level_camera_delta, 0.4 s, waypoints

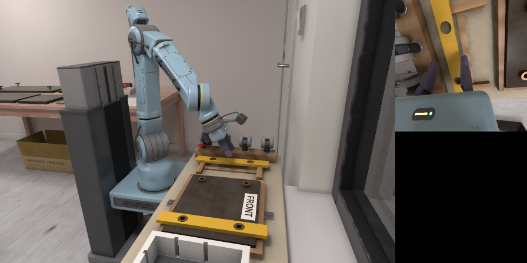R 82 329 726, 45 88 -12, -26 0 -97, 44. Camera 388, -1 33 94, 100 4 0

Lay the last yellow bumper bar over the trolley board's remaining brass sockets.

R501529499500500500500
